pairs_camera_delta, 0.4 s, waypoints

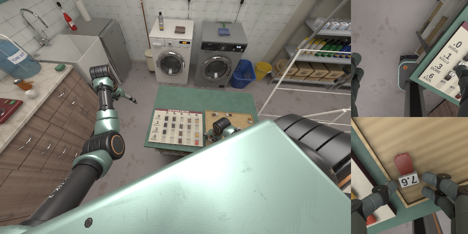R 248 162 826, 1 50 87, 87 43 -25, 34, tips 0 -26 145, 12 25 147, -12 25 147. L -314 -66 705, 0 50 87, 91 -35 20, 126, tips 0 75 145, 12 -74 147, -12 -74 147. Base. Head -24 60. Camera 830, 0 -50 -87

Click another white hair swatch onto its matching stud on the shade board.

R: position x=+10 y=+4 z=+1 grip=+1 thumb thumb_x=+0 thumb_y=-1 thumb_z=+1 index index_x=+0 index_y=+0 index_z=+0 middle middle_x=+0 middle_y=+0 middle_z=+0 | L: position x=+0 y=+0 z=+0 | base forward=+0 left=+0 turn_left=+0.0
